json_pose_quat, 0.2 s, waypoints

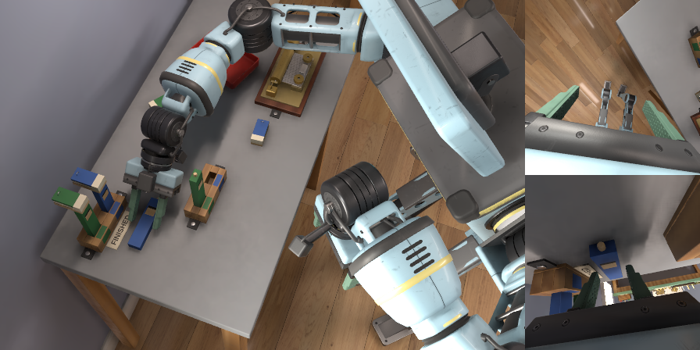R 703 -149 27, 45 54 -71, -77 64 0, 46. L 413 128 238, 0 0 -100, 0 -100 0, 110. Base. Camera 670 418 1127, -19 -46 -87, -94 35 2
{"right": {"position": [0.703, -0.149, 0.027], "rotation": [0.345, -0.391, 0.838, 0.161], "gripper": 0.046}, "left": {"position": [0.413, 0.128, 0.238], "rotation": [0.000, 1.000, 0.000, 0.000], "gripper": 0.110}, "base": [0.000, 0.000, 0.000]}

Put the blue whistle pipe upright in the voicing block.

{"right": {"position": [0.703, -0.149, 0.020]}}
